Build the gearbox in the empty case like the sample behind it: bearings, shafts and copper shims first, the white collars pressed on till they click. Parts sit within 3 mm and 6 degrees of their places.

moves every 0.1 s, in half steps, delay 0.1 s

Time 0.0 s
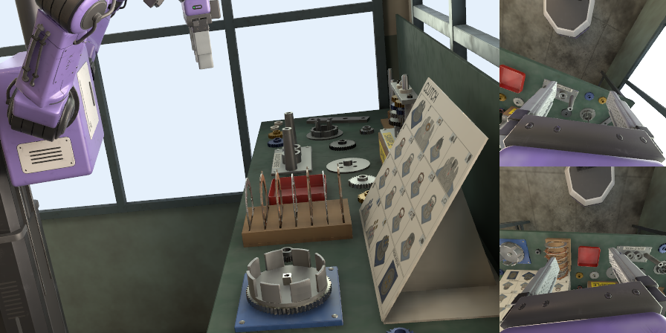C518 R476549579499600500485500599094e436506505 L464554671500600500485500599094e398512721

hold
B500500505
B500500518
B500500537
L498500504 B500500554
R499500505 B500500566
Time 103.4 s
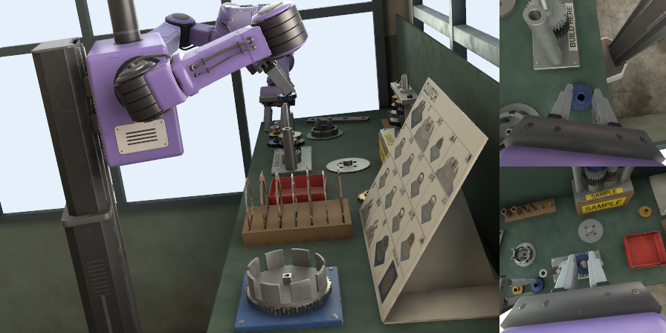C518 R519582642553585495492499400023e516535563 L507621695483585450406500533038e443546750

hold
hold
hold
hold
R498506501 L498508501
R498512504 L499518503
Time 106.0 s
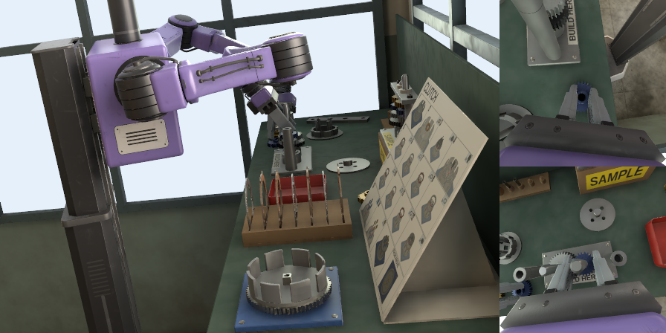C518 R518608646553585496493500400038e518550570 L507627695483585450406500533023e445547750

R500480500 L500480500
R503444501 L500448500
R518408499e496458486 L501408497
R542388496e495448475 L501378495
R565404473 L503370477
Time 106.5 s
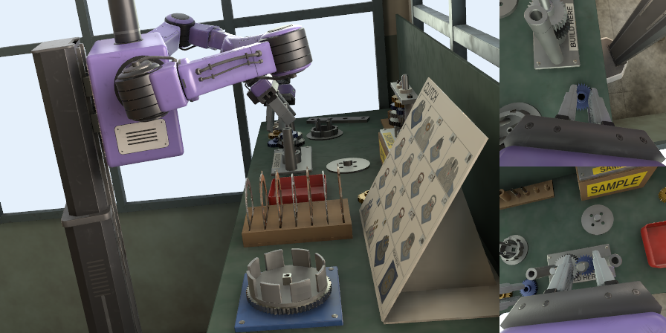C518 R519599646553585496493500400038e518546570 L508618695483585450405501533016e443546751

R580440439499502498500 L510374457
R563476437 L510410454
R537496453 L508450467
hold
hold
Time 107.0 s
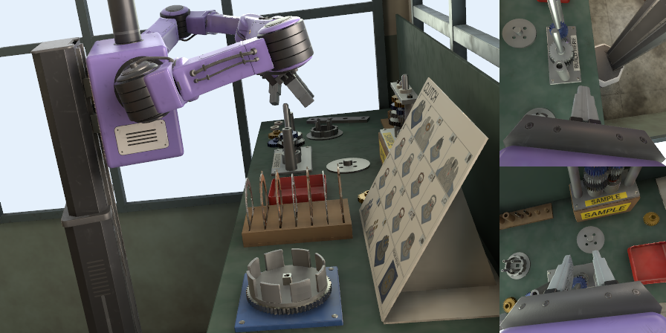C518 R531589637553585496492500400038e518541558 L509598688483585450406500533000e442540749

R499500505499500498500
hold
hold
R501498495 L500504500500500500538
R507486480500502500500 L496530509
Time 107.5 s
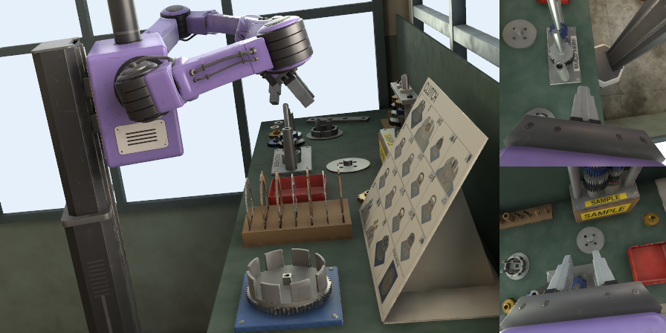C518 R531589637554584495492500400038e518541558 L509598689483585450406500533000e442539749

R516478456500504500500 L493562520
R529494423501508502500 L490592527
R538522396501510502500 L491604528
R543548380501512502500 L493596523
R545560376500514500500 L496578516
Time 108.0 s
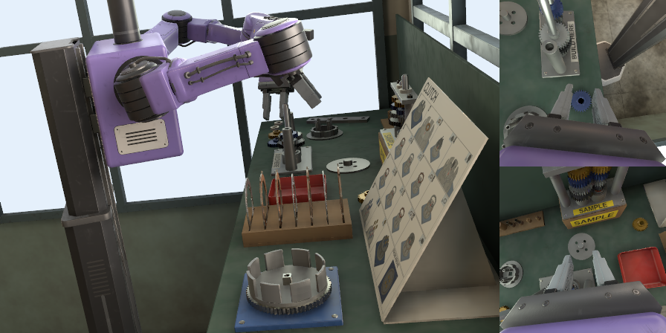C518 R536589625553584494488500401038e517541548 L508612693483584449406500533038e442543750

R545564376500514500500 L497548511
R545564376500514500500 L499524505
R544564374500514500500
R544564374500514500500
R542564375498514501500
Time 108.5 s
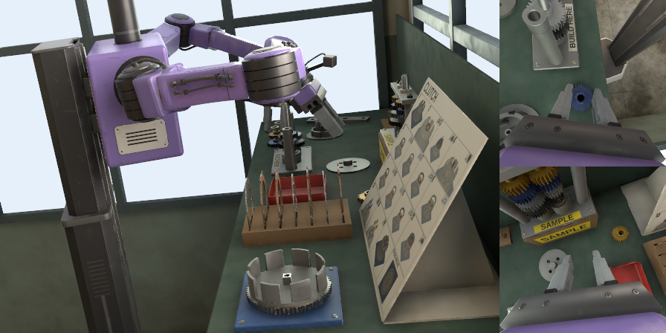C518 R545602600552585489479501402038e510549525 L507621695483585449406500533038e443546751

R543564377498514501500
R542564378498514501500
R541562385500512500500
R534560403500510500500
R525552432500508500500
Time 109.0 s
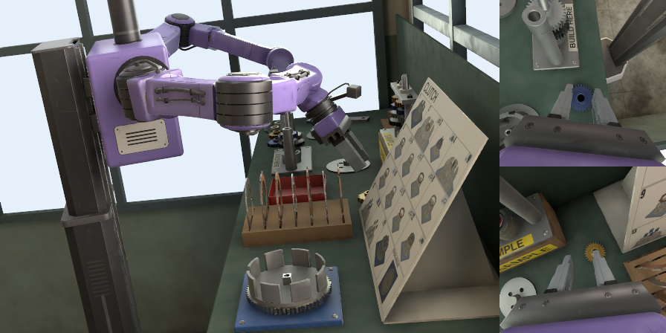C518 R554615576550585484470500405038e497556508 L507621695483585450406500533038e443546750

R513536462
hold
hold
hold
hold
L501508502
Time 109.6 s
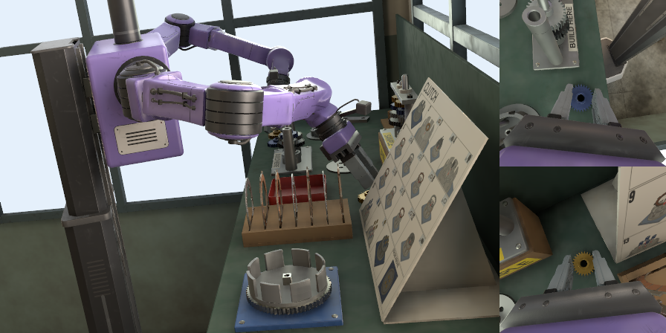C518 R556621569550585483467500406038e493558504 L507621695483585450406500533038e443546750

L500518504
R500500500 L500526504
L499528503
L500524500
L500520500
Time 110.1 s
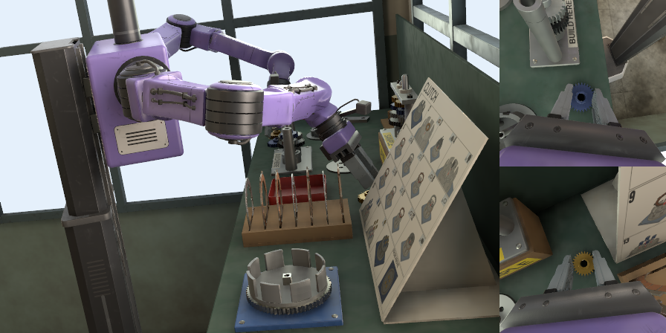C518 R556621569550585483467500406038e493558504 L507624695483585450406500533038e444547750

hold
hold
hold
hold
L500500500503502501462
hold
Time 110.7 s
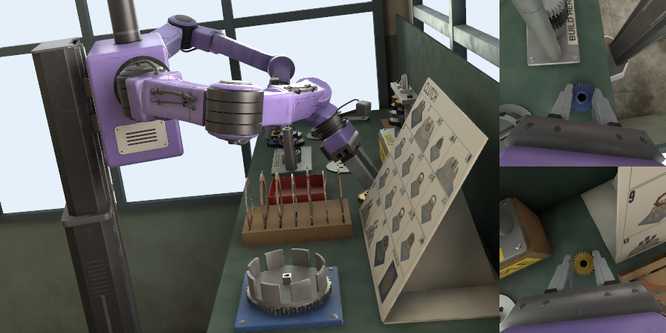C518 R556621569550585483467500406038e493558504 L507626695483585450406500533038e444547750

hold
L500500500500500500500
L500480500
L499446498498498501500
L501406495498496501500
L502378492
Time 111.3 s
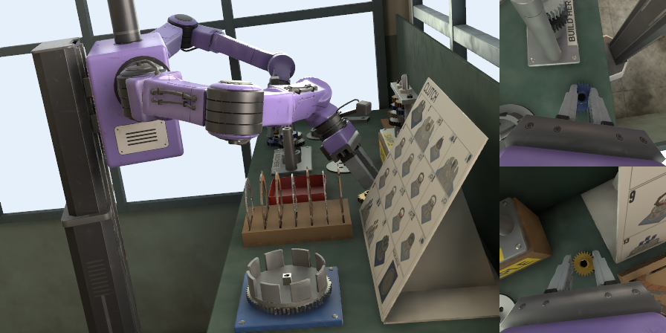C518 R556621569550585483467500406038e493558504 L507624695482585450406500533023e444546750

L505368476500496500500
L510372454500496500500
L517386427500494500500
L524406402
L528422386500494500500
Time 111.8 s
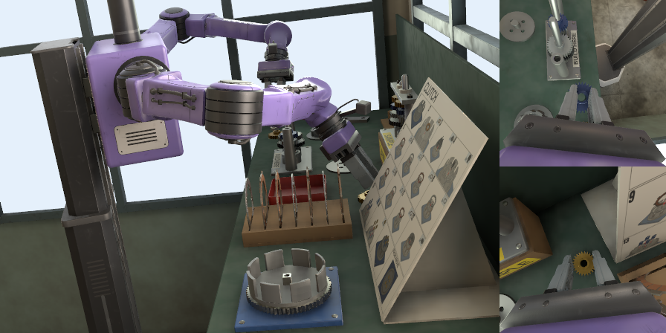C518 R556621569550585483467500406038e493558504 L509600689484585450405500530023e442540750

L528434379
L529442376497494499500
L529452376497494499500
L525476392
L518508424
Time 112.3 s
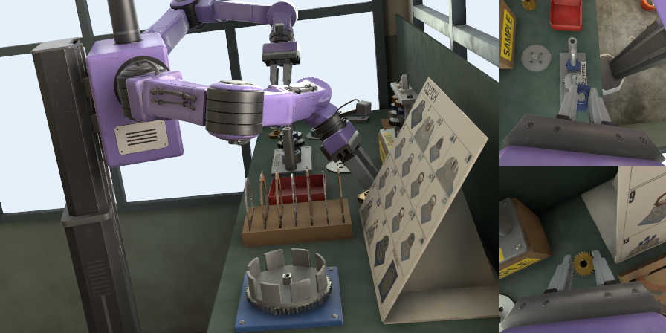C518 R556621569550585483467500406038e493558504 L514586666485585449404500527023e454531742

L509528460
L504526486
L502514499499498498500
hold
hold
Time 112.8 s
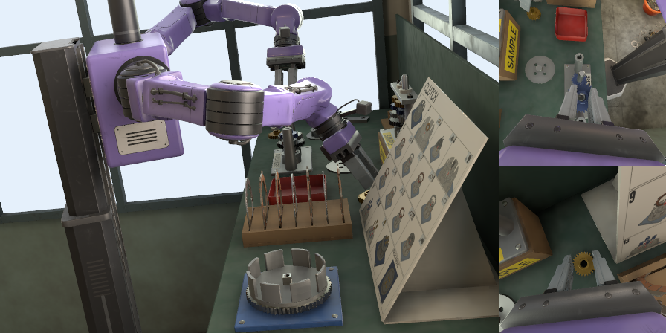C518 R556621569550585483467500406038e493558504 L517588656486585449403500526023e461530738

hold
R501508502 L499506503
R502516503e501516502 L499512505
R502526503e506514506 L498520504
R501528502e502518503 L499522503
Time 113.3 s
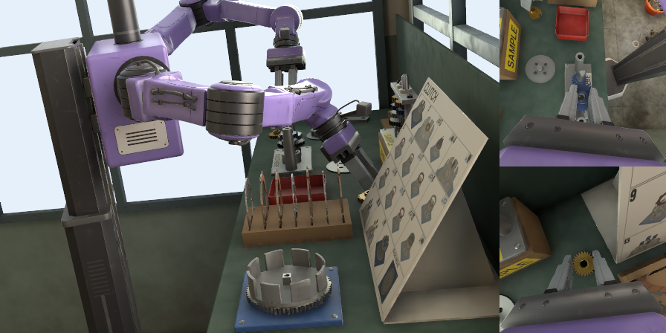C518 R556622569550585483467500406038e493559504 L517589656487585449403500525023e460531738

R500526500e504506502 L498526501
R500518500e501508502 L500532500
Re500504500 L498558501
L500578500
L500574500
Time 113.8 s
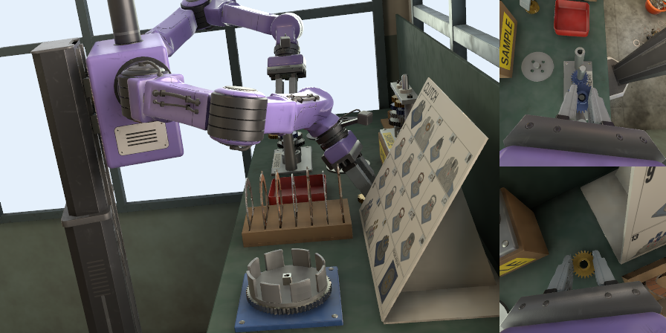C518 R556626569550585483467500406038e494561505 L517595657487585449403500525023e461533739

L500554500
L500532500
L498522501
hold
hold
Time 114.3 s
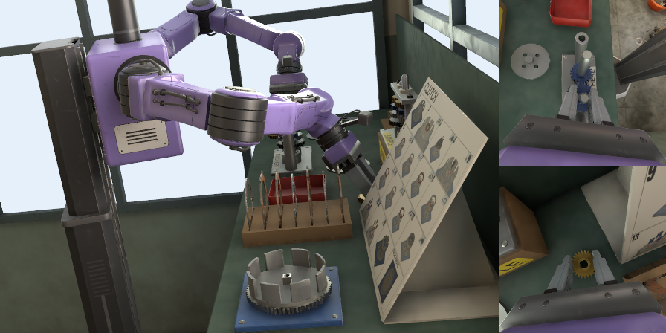C518 R556626569550585483467500406038e494561505 L517607657487585449403500525023e464537739

hold
R500500500499500498462 L500502500501500502515
hold
hold
R500500500500500500500
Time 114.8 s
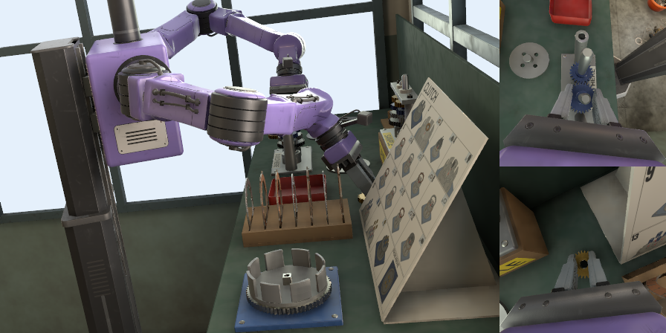C518 R556626569550585482467500406023e494561505 L517608657487585449403500525038e464537739

R498496501 L500496500
R494470510 L501466497500494500500
R486440524501496502500 L502430499500488500500
R473418553501494502500 L502394503499476498500
R458416578501492502500 L499384517500466500500
R448424601500490500500 L494412548500458500500
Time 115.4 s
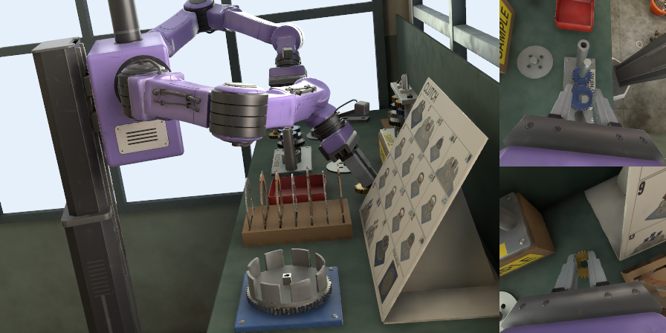C518 R555619572550585484468500405023e494559505 L517599656489585448402500519038e461534739

R445430611500490500500 L491456582500456500500
R444434614500488500500 L489510607500456500500
R444434614500490500500 L487544615500456500500
R443434613500488500500 L485562616500456500500
R443434613500490500500 L485570616500456500500
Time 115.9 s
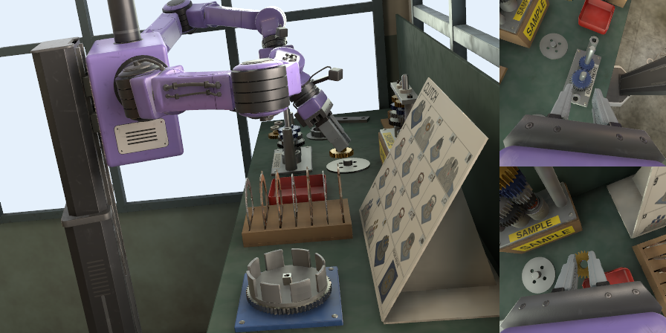C518 R544605594551585487475500403023e505552518 L516591672506585447401500490038e444536748

R442434611500490500500 L485570616500456500500
R443434613500490500500 L485572616501454502500
R443434613500488500500 L483572617501454502500
R443436613500488500500 L483572617501456502500
R445434611502488499500 L485570616503456501500
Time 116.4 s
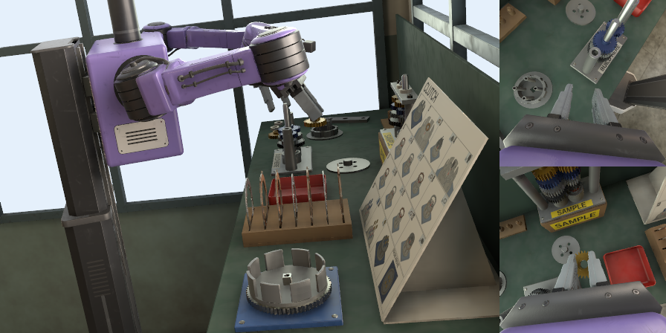C518 R533592616552585490482500402023e515542538 L513605695522584451409500459038e423552754

R442436611502490499500 L485568609503460501500
R442442611500490500500e498466615 L488562586501466502500
R447456606500490500500 L492554561500476500500
R459490580500490500500 L495536535
R476520549
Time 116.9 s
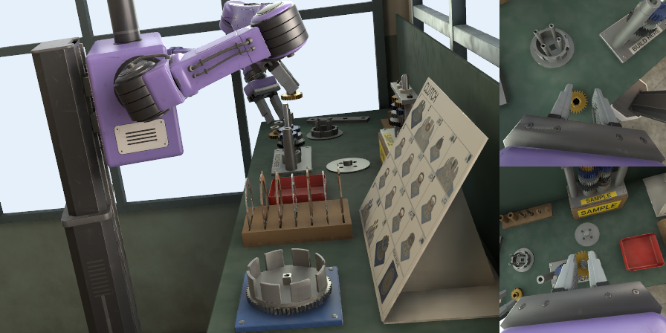C518 R521580639553585494489500401023e516534561 L510618715533585458423499437038e409564752

R489530521
hold
L501498497
hold
R500500500
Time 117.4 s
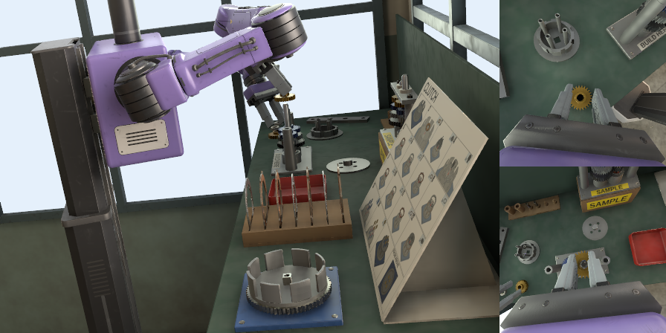C518 R518583645553585496492500400023e516536568 L510621717534585459424500435038e408565752

hold
L500504500
R499502503 L499512503
R499504505 L499522503
R499508505 L499528503
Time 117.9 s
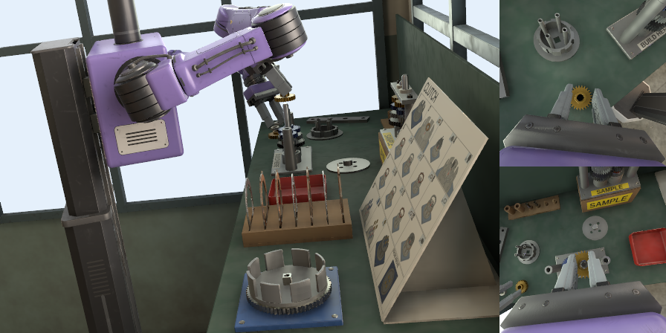C518 R518583645553585496492500400023e516536568 L510621717534585459424500435038e408565752

R499512503 L501528502
R500518500 L500522500
R499524498 L500514500
R499528498
R499548498
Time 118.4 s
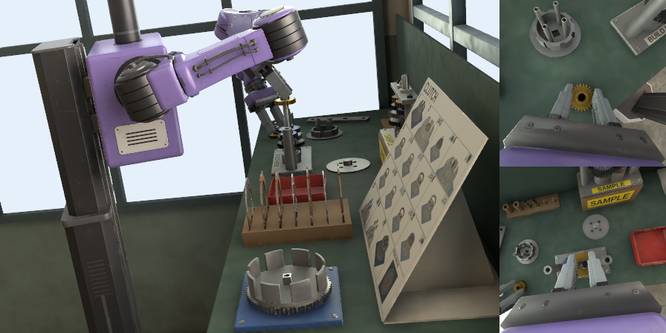C518 R518586646553585496492500400023e516538569 L510626718534585459424500435038e409565752

R500578500
R499588498
R499574498
R499546498
R497528499
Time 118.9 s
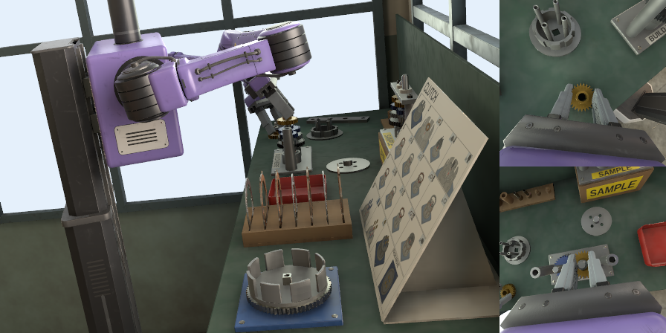C518 R518599646553585496492500400023e518545570 L510627718534585459424500435038e409565752

R499518498
R500510500
hold
R500502500
hold
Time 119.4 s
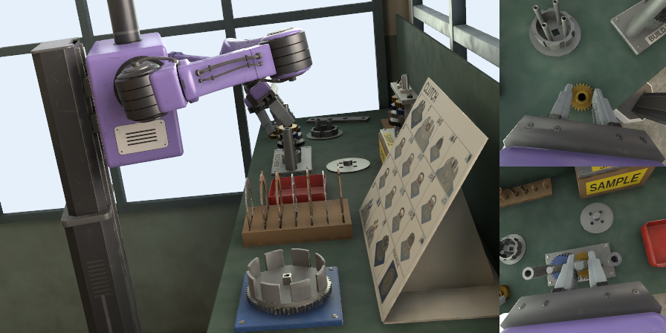C518 R518603646553585496492500400023e518548570 L510626718535585459424500435038e409564752

hold
R500500500
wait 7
R500500500500500500511 L500500500500500500462
hold
hold
hold
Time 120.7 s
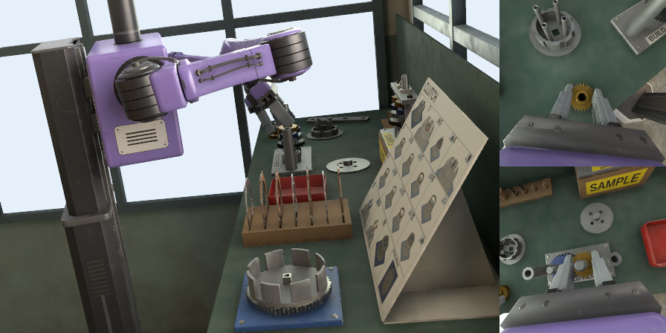C518 R518603646553585496492500400034e518548570 L510627718534585459424500435038e409565752

hold
hold
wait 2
R500492500 L501492497
R499458498 L500460496
R500418496 L501426486
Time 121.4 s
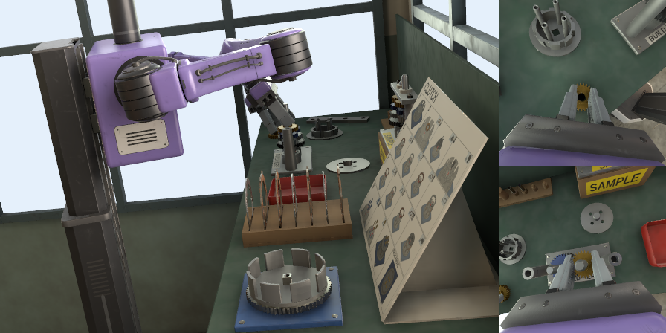C518 R518603646553585496492500400034e518547570 L510626718534585459424500435023e409565752

R500382488 L504400460
R502368476 L509396429
R508374447 L514406401
R515392415 L518418385
R521416386 L518426378
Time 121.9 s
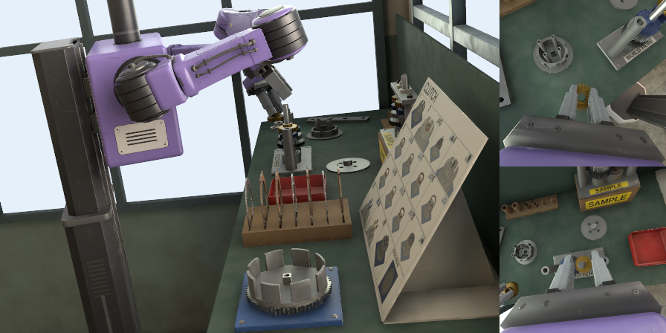C518 R518582643553585496493500400034e516535565 L511610709535585460424500435023e411563753

R522436368 L519430375
R523450358 L519430375
R524456356 L518432373
R524458356 L518432373
R524458356 L518434373
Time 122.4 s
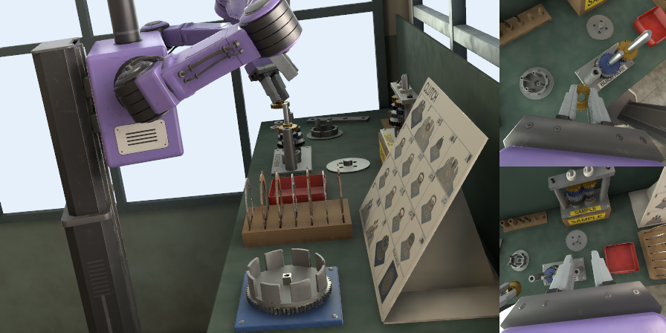C518 R523568618553585497493501400034e511531538 L515595684534585460424500435023e426547753

R522458357 L519440375
R522460364 L517454383
R519466382 L513488411
R514474410 L508518447
R510484446 L503528477
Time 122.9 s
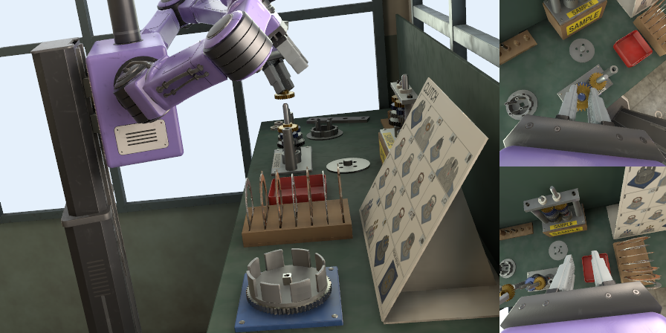C518 R527560590553585497493501400034e495534511 L518585660534585460424500435023e445530745

hold
hold
hold
hold
R499500498 L502500499500498500500
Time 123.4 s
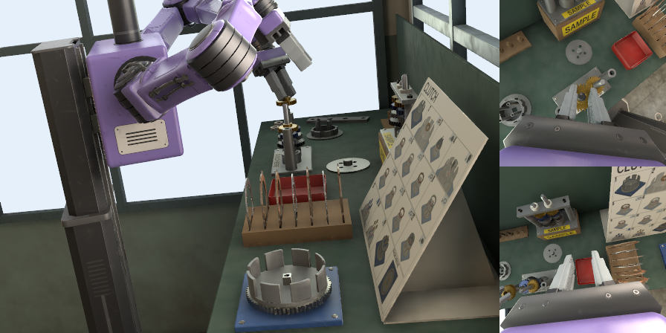C518 R528557584553585496493500400034e490536506 L518589657534585459424500435023e448529744

L503502501500490500500
L501504502500482500500
L501506502
L498510501500490500500
L499514498
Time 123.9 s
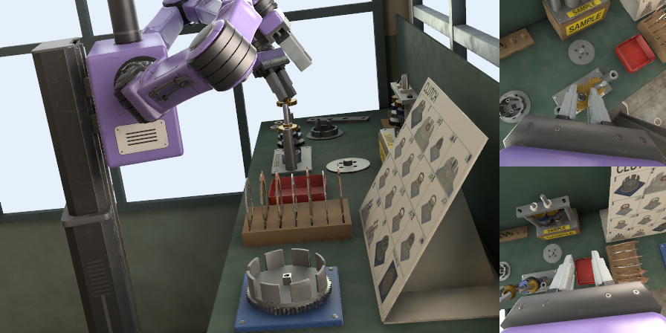C518 R528558583553585496492500400034e490536506 L519589657537585462429500430023e448528744

L497520499
L500526500
L500530500
L500540500
L500546500
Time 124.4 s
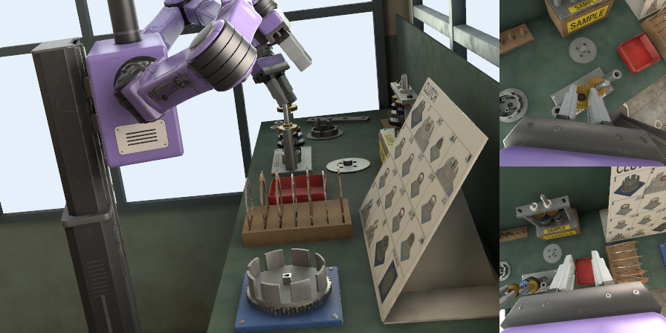C518 R528557583553585496492500400034e490536506 L519593657538585462430500429023e449529744

L501544502
L501534502
L501524502
L500520500
hold
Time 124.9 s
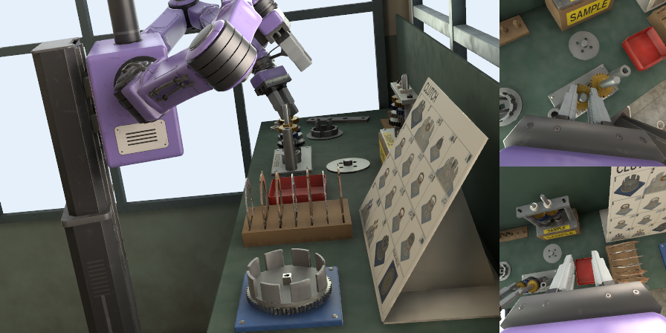C518 R528558583553585496492500400034e490536506 L519601657537585462430499429023e451531744

hold
hold
hold
L500500500500500500511
hold
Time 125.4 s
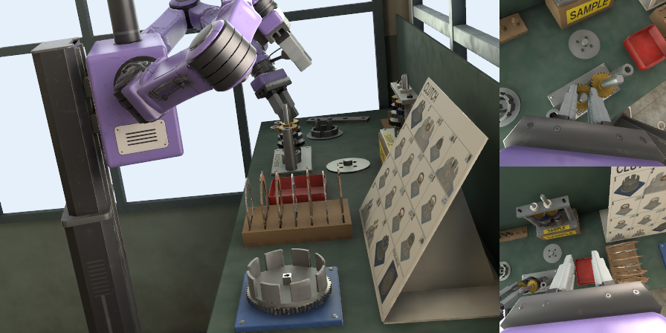C518 R528558583553585496492500400034e490536506 L519603657538585462430500429023e452532743

L500498500
L500490500500498500500
L500460500500496500500
L503424501500492500500
L512390505500484500500
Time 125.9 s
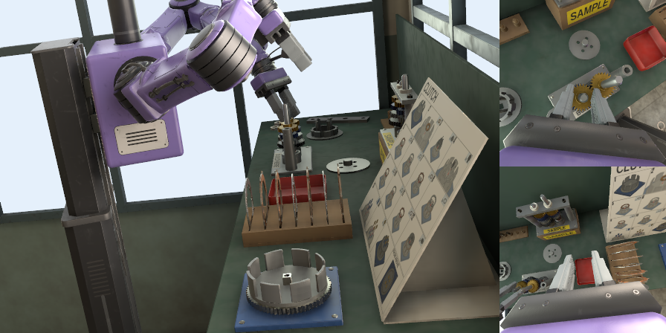C518 R528558583553585496492500400034e490536506 L519602657538585463430500428034e451531743

L528380511502478499500
L561412529500474500500
L594462544500472500500
L620512557501472502500
L630542563500472500500
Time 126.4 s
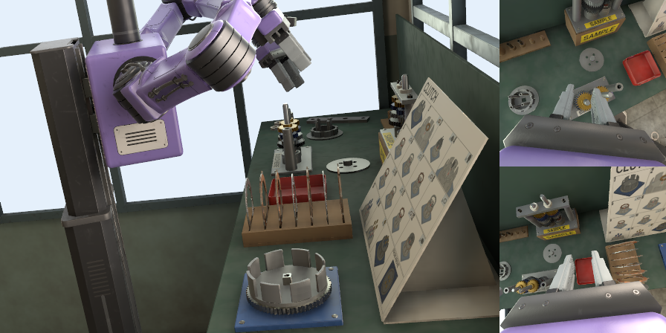C518 R528557583553585496492500400034e490536506 L527583661543585469441500419034e449525742

L630556563500472500500
L627560562500470500500
L627560562502470499500
L628562564501470497500
L628562564501470497500
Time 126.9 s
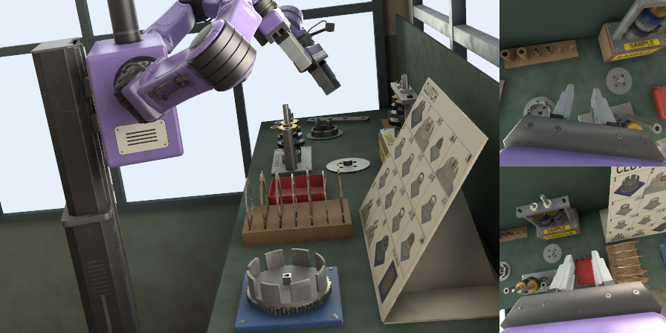C518 R528557583553585496492500400034e490536506 L552592673547585478458499409034e462527736

L628562564501472497500
L626562563502472499500
L626562563502472499500
L624562561502472499500
L618562558501472497500
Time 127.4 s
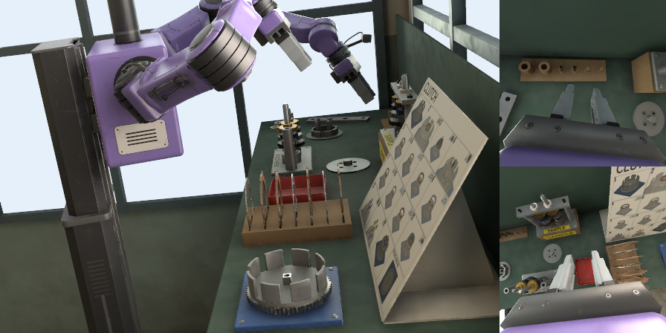C518 R528557583553585496492500400034e490536506 L578604686551585488477500403034e477535726

L596558548501476497500
L570552535501482497500
L540536520
hold
hold
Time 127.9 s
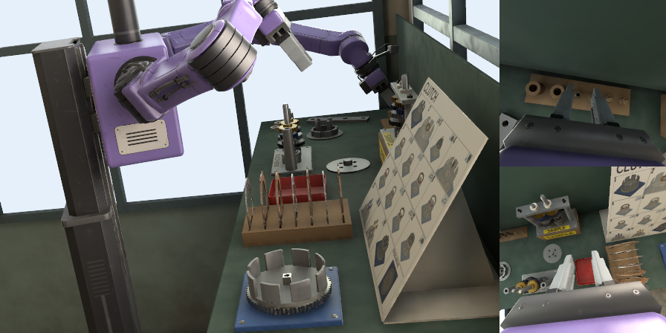C518 R529558583553585496492500400034e490536506 L597615695552585495492499400034e488548714

hold
L498502501
hold
hold
L499502503500500500494
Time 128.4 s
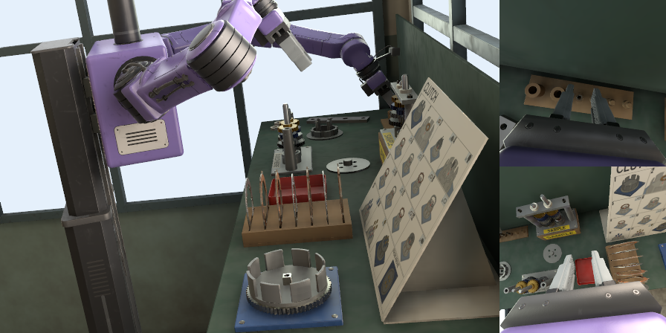C518 R528558583553585496492500400034e490536506 L597616695553585496493500400034e488549714

L499504505
L499510505
L499518505
L499530503
L498538501
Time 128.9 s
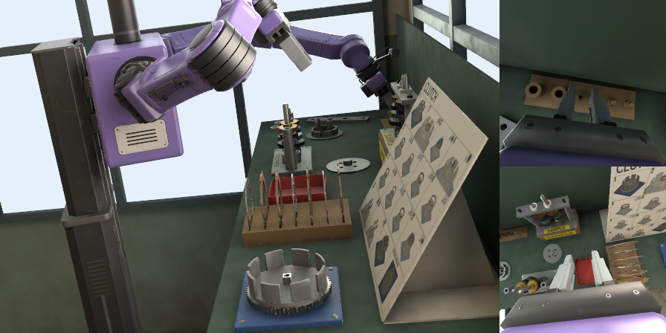C518 R528558583553585496492500400034e490536506 L597617696553585496493500400028e488550714

L500534500
L500526500
L500512500
hold
hold
